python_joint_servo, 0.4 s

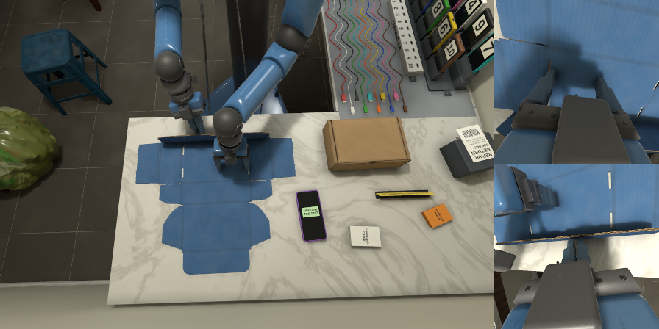R joints -21 -14 115 10 -75 5, 408 -50 63, 36 32 -88, 31 -93 -21, 7. L joints -22 6 90 -6 -88 35, 487 75 17, 18 4 -98, 23 -97 0, 80. Torso joints 727. Base. Camera 740 185 857, -30 -7 -95, -21 98 -1
right.servo_j([-0.363, -0.242, 2.015, 0.176, -1.307, 0.081])
right.gripper.move(0.007)
left.servo_j([-0.386, 0.113, 1.574, -0.108, -1.535, 0.612])
left.gripper.move(0.080)
torso.move(0.727)
base.move(0.000, 0.000, 0.000)

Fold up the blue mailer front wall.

right.servo_j([-0.376, -0.088, 1.836, 0.127, -1.373, 0.118])
right.gripper.move(0.009)
left.servo_j([-0.383, 0.111, 1.535, -0.097, -1.504, 0.606])
torso.move(0.726)
